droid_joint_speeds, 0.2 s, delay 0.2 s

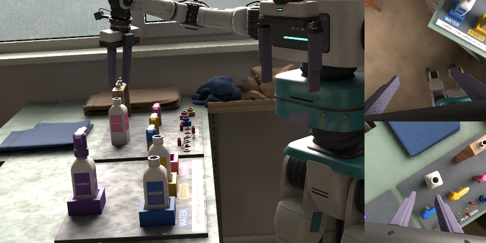R joints 95 88 -79 100 83 -105 -95, 375 -553 232, 4 -16 -99, -97 -24 0, 47. L joints 134 46 -105 113 -55 95 -115, 361 187 333, 0 0 -100, 0 -100 0, 128. Torso joints 392. Base. Camera 1236 1092 610, -53 -80 -27, -82 57 -6

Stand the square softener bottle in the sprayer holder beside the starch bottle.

[-0.17, 0.20, -0.13, 0.05, -0.10, 0.42, -0.33, 0.64, 0.00, 0.00, 0.00, 0.00, 0.00, 0.00, 0.00, 0.00, 0.000, 0.000, 0.000, 0.00]
